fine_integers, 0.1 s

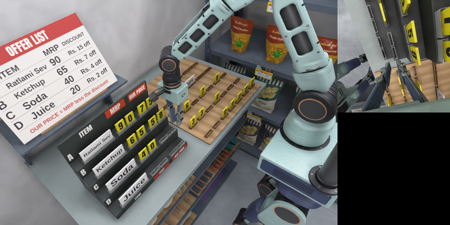R 446 167 144, 0 0 -100, 100 2 0, 20. Base. Camera -25 639 847, 52 -48 -70, -75 -66 -10
44587,16703,14386,-22005,-22408,-45,2000,0,0,0

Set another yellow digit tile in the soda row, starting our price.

44642,11827,12486,-22013,-22428,17,2000,10,-4,0
